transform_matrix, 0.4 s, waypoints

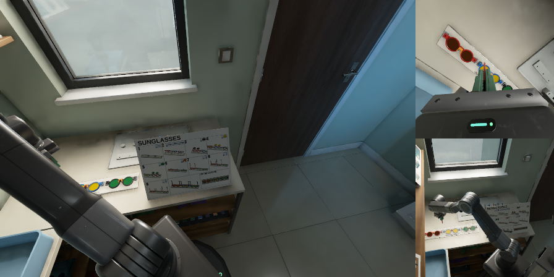R 682 99 162, 0 0 -100, 23 -97 0, 4. Base. Head -46 45. Camera -111 -58 777, 49 -51 -71, -72 -69 0
matrix: 0.973 0.231 -0.001 0.682 0.231 -0.973 -0.005 0.099 -0.002 0.004 -1.000 0.162; gripper: 0.004
base: 0.000 0.000 0.000
head: -0.806 0.789

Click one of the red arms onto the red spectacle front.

matrix: 0.896 -0.443 -0.002 0.725 -0.443 -0.896 -0.006 0.211 0.000 0.006 -1.000 0.157; gripper: 0.000
